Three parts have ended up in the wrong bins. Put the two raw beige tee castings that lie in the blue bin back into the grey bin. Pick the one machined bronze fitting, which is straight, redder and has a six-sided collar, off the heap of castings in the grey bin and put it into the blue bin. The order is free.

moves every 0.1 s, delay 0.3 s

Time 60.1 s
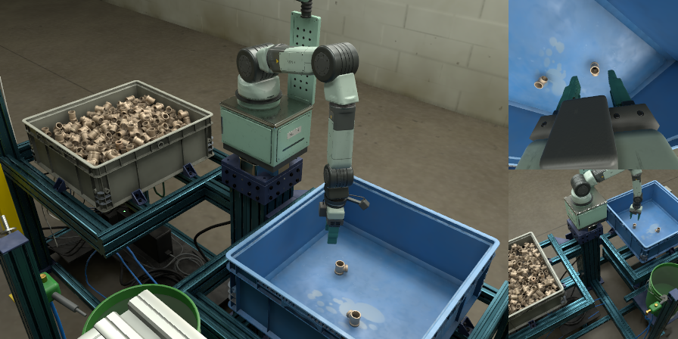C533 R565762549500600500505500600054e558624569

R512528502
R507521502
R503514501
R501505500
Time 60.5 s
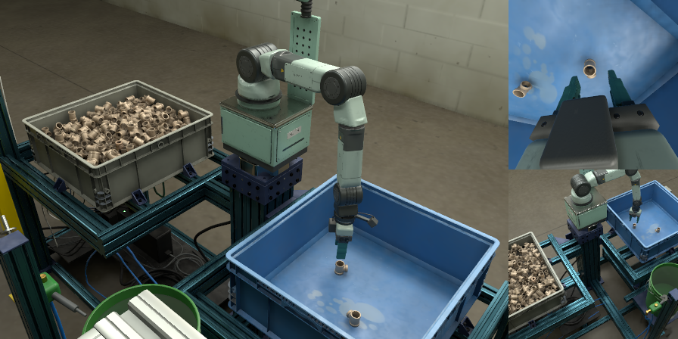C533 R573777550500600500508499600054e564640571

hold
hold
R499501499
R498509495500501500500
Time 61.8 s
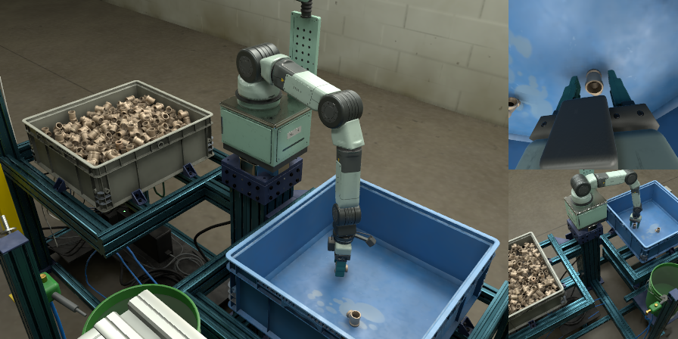C533 R573793547500600500510500600054e563656570

R500500500500500500460
R500500500500500500460
R500500500500500500464
hold
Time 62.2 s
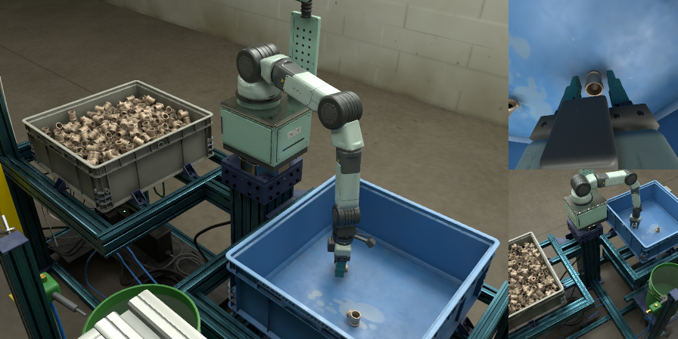C533 R573793547500600500510500600035e563657570

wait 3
R500484500
R498467500
R491456500
R482452501
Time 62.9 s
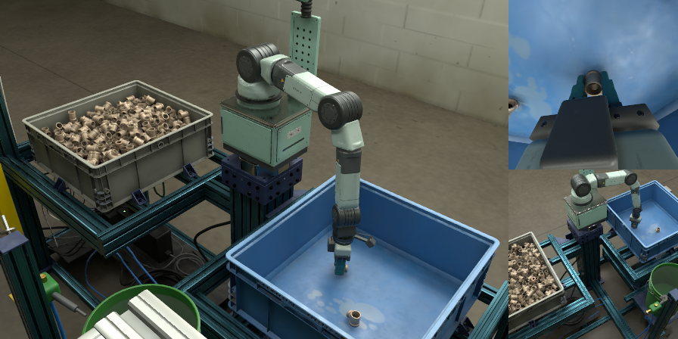C533 R573793548500600501509499600030e563654570

R476451500
R472452500
R470452500500501501500
R470453501
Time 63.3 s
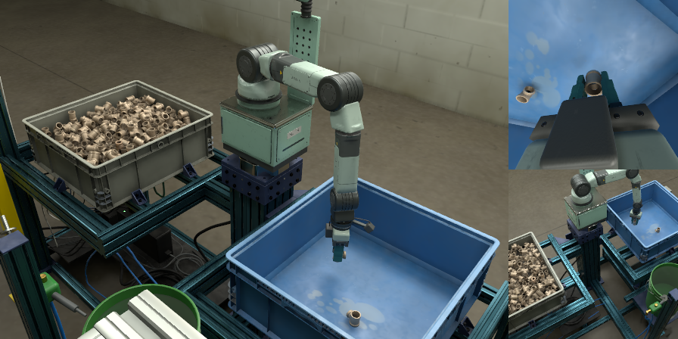C533 R567773548501600500509500600030e558632567

R469454501501502500500
R467455500501503500500
R463458500
R460462501500502501500
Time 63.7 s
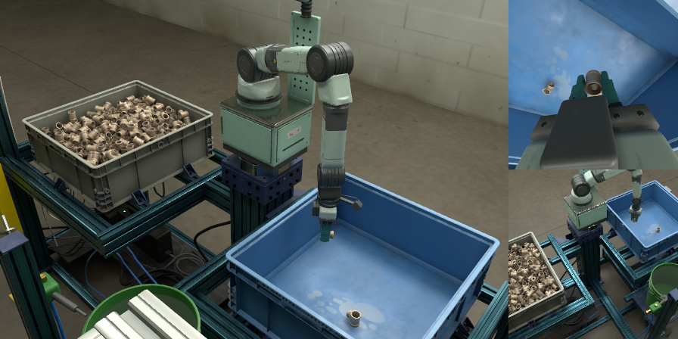C533 R555752548500600500511500599030e547611567

R456465501500503500500
R453471501501503500500
R449479501501503500500
R446485501500503500500
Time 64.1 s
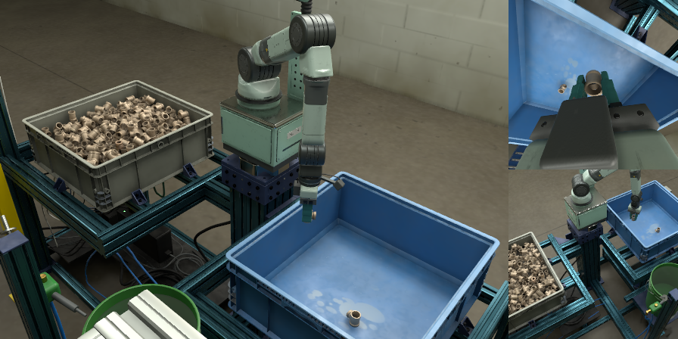C533 R538734549500600500515500599030e533595571

R445491502500503500500
R446497504500503501500
R445499508500503501500
R447499513500503500500
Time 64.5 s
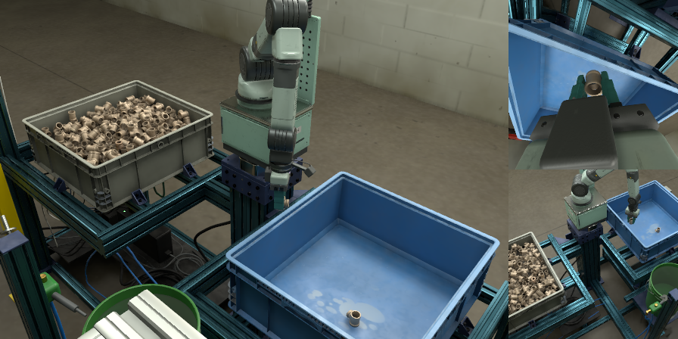C533 R515725549501600500519500598030e514588571

R448500518500503500500
R449500523500503500500
R450500526500503500500
R453500528500503501500
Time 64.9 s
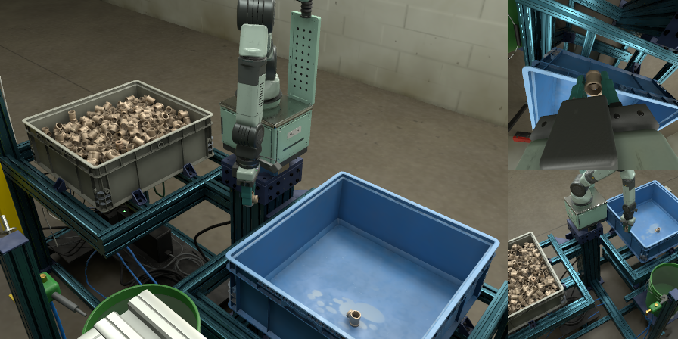C533 R491725554500600500524500597030e494587573

R454500531500503501500
R454499533500503500500
R455499534501503500500
R456500535501503500500
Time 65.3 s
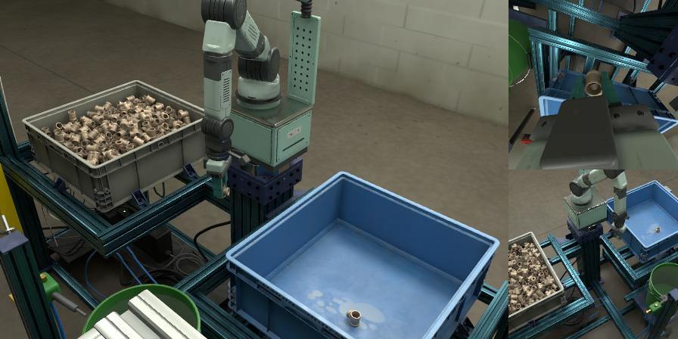C533 R470725566500600500528500596030e474586580

R459500536500503500500
R458500538500504500500
R460500537500504501500
R460500538500503501500
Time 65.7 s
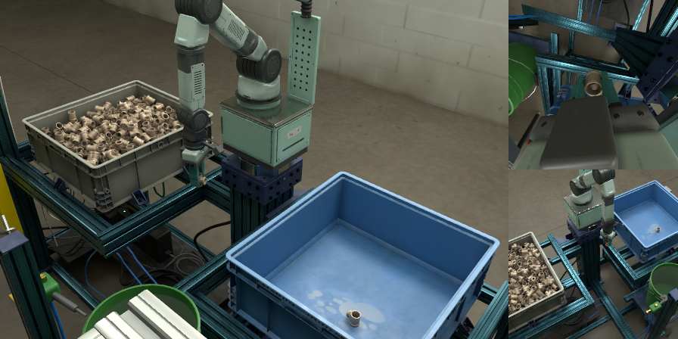C533 R451725582500600500532500595030e457586593

R461500538500503500500
R460500540501503500500e475503541
R462500539501503500500e478504540
R462500539500503500500e482505538
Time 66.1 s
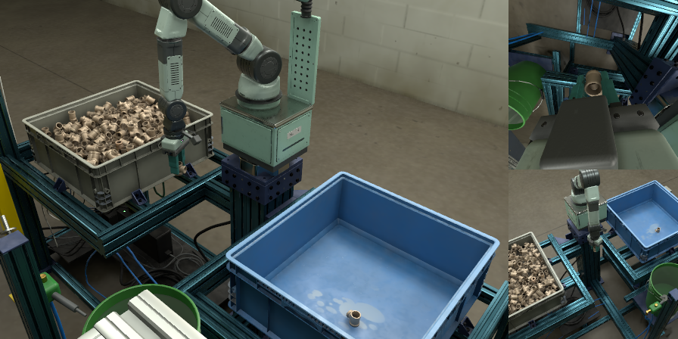C533 R433725599500600500537500593030e444586609

R463500540500502500500
R463501541500502500500
R464501541500503500500
R463501543500503501500
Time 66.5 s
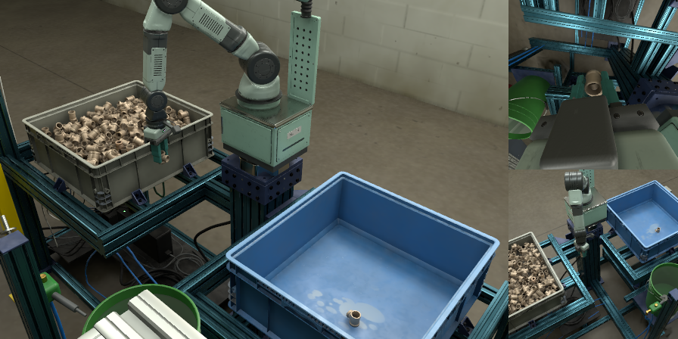C533 R416726617500600500541500591030e436589627

R464501542500503501500
R464501543
R465501542500502500500
R464501544500502500500
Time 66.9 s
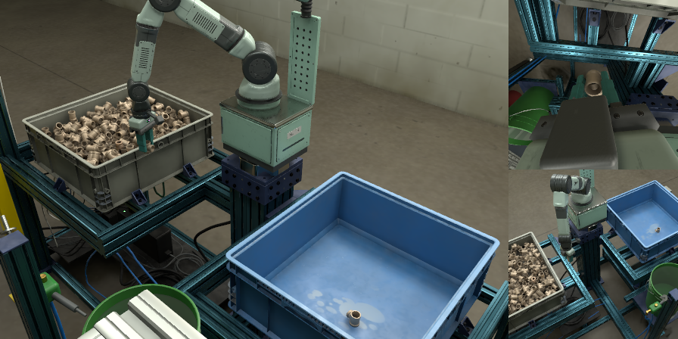C533 R400726636500600500545500589030e431593643

R465501543e494518532
R466501543e494520531
R467501542e494522527
R468501541e494524523
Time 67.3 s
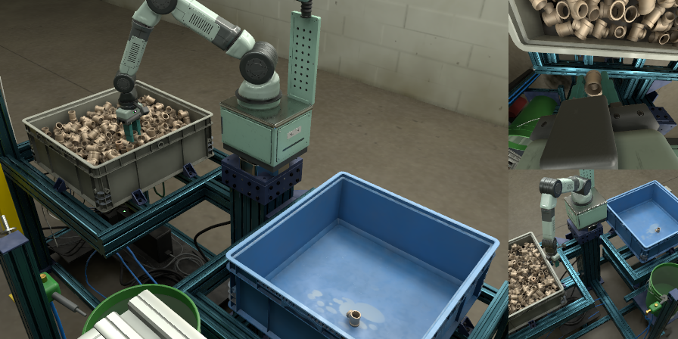C533 R385727655501600500547500588030e428600658

R471501538501501501500e495523520
R475501531
R481501523
R487501517500500500500
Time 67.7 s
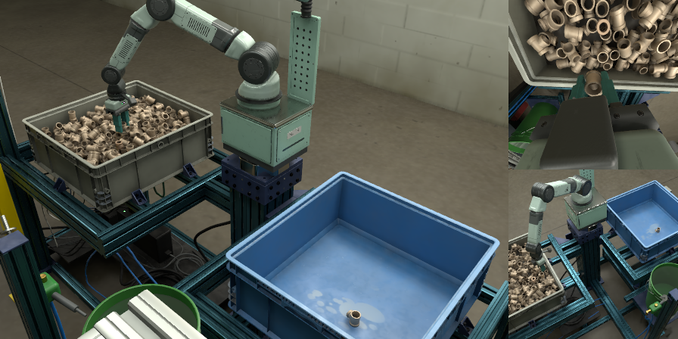C533 R371727674501600500548500588030e426611669

R493500510
hold
hold
hold
